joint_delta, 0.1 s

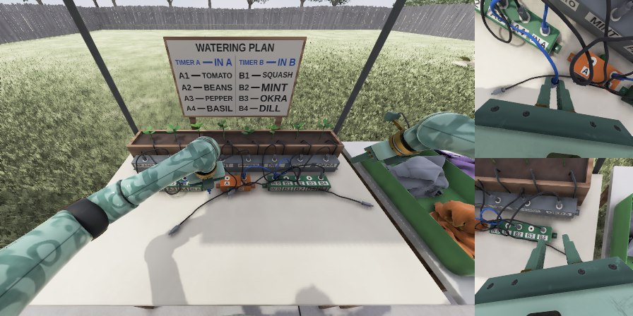R joints 95 75 -93 95 104 -63 19, 560 -426 197, 48 16 -86, 34 -94 1, 34. L joints 61 21 -62 98 89 -130 125, 514 106 102, 23 8 -97, 30 -95 -1, 13. Torso joints 312. Base. Head 0 43. Camera 159 0 573, 73 0 -68, 0 -100 0

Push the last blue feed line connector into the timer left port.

L482486469539316564427487 B500500500
